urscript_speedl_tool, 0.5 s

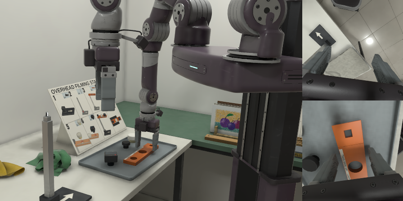R 2 521 1346, 0 100 -1, 90 0 -43, 70. L -98 177 735, 0 100 0, 27 0 -96, 94. Base. Camera 1333, 1 23 97, 100 -4 0

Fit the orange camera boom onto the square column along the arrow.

speedl(in_tool([-0.001, 0.002, 0.030, 0.00, 0.00, 0.00]), a=5) # right
rq_move(64) # right
speedl(in_tool([0.000, 0.000, 0.000, 0.00, 0.00, 0.00]), a=5) # left
rq_move(0) # left
set_base([0.000, 0.000, 0.000])
